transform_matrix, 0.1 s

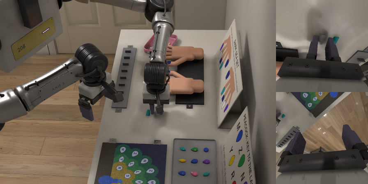R 505 -141 275, 0 0 -100, 0 -100 0, 94. L 515 145 25, 0 0 -100, -87 -50 0, 22. Base. Camera 1234 -853 1232, -46 58 -67, 81 58 -6
right matrix: 1.000 0.000 0.000 0.505 0.000 -1.000 0.000 -0.141 0.000 0.000 -1.000 0.275; gripper: 0.094
left matrix: 0.500 -0.866 -0.003 0.515 -0.866 -0.500 -0.001 0.145 -0.001 0.003 -1.000 0.025; gripper: 0.022
base: 0.000 0.000 0.000

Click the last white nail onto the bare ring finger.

left matrix: 0.492 -0.870 0.004 0.515 -0.870 -0.492 -0.005 0.145 0.007 -0.001 -1.000 0.017
